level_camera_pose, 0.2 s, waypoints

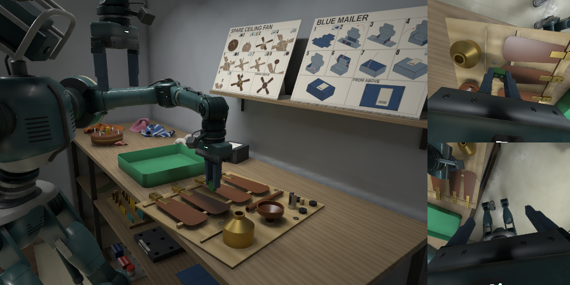R -206 54 680, 0 100 0, -27 0 -96, 110. L 0 336 801, 0 100 0, -61 0 79, 23. Base. Camera 477, 0 26 96, 100 -1 0
R449513420500600500473500404110 L500584450500600500439500579023 B500500500

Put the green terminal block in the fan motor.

L500584450500600500439500579000 B484510547
